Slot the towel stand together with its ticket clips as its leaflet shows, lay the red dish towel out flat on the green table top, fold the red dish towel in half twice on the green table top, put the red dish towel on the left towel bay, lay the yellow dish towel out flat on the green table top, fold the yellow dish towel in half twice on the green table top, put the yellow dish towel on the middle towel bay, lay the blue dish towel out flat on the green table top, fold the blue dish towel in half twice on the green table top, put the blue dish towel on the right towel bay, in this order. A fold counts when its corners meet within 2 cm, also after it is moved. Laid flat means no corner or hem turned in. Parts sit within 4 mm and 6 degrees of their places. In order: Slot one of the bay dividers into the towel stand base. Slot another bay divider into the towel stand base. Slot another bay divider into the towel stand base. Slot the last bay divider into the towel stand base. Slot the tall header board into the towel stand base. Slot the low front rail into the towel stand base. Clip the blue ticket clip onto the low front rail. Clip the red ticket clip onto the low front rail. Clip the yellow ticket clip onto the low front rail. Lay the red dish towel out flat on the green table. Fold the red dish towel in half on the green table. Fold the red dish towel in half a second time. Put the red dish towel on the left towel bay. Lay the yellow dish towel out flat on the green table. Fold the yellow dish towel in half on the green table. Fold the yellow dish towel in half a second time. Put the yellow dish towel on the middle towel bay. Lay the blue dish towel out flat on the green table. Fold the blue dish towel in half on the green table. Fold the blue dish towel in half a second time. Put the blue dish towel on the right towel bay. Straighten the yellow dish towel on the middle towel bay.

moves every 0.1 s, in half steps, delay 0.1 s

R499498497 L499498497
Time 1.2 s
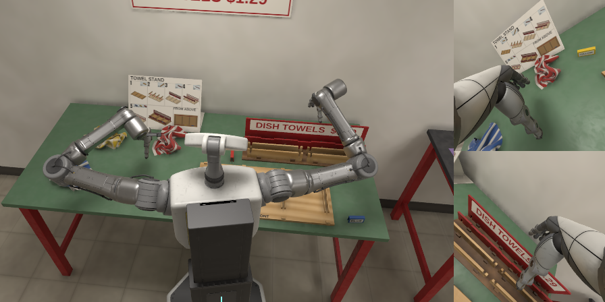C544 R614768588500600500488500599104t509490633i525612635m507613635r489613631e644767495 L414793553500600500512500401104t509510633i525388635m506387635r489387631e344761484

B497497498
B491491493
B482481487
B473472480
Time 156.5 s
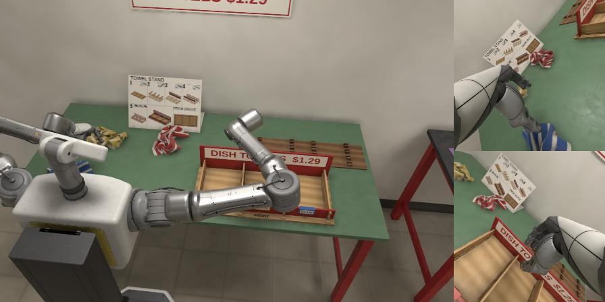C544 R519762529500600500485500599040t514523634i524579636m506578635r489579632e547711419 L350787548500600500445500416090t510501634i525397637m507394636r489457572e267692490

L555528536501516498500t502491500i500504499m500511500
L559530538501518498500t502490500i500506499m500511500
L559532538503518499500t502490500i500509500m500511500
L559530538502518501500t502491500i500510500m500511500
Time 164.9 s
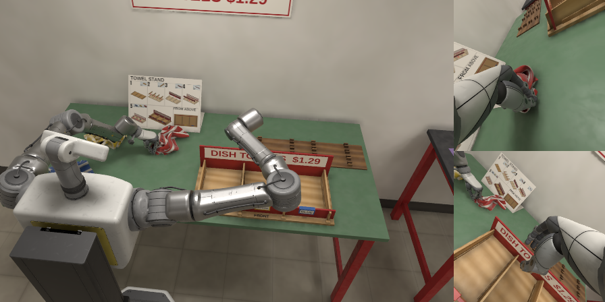C544 R519762530500600500485500599040t514523634i524579636m506578635r489579632e547711418 L408837592500600501407500464000t518454635i526447636m505449634r489453560e342737526

L495470493t502479491e496480502
L495472493t502479491
L497472494t502481492
L499472495t502481492
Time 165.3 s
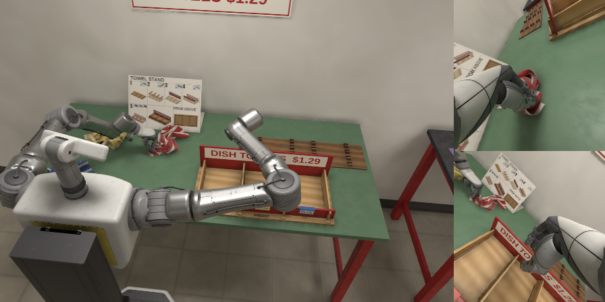C544 R519762529500600500485500599040t514523634i524579636m506578635r489579632e547711418 L408831591500600500407500463000t518451634i526445636m505454632r488453560e340731527

L497478494t502481492
L495482497t499500500i499502499m501492503r501501502
L495490497r501502505
Lt500499500m501494503r501502506
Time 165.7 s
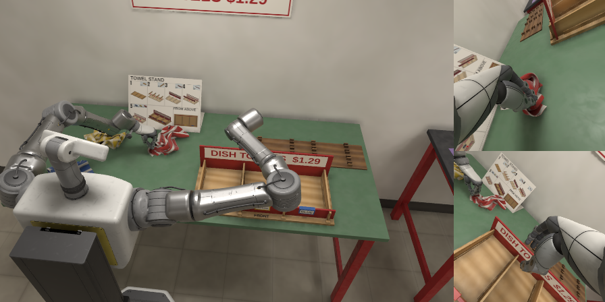C544 R519762529500600500485500599040t514523634i524579636m506578635r489579632e547711418 L408827590500600500407500463000t518451634i526445636m505454632r488453560e338727527

Lt500496498i498505498m501498501r500501504
L499498497t500499499i498504498m501497502r500500501
Lt500501500i499503499m500495502r500500501
Lm500495502r500501502
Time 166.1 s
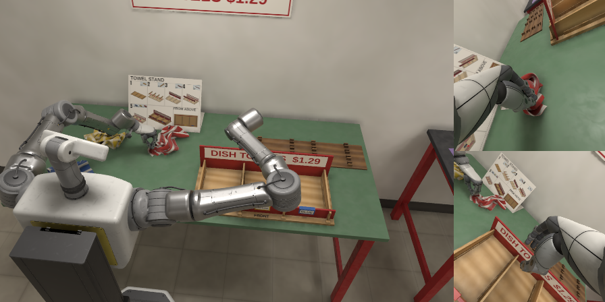C544 R519762529500600500485500599040t514523634i524579636m506578635r489579632e547711418 L407827590500600500407500463000t518452634i526443636m506450633r489455566e338726527

Lt500499499m500496502
Lt500500499m500496502
hold
Lt500499499r500500499
L497498498t500501500i499502499m500495503
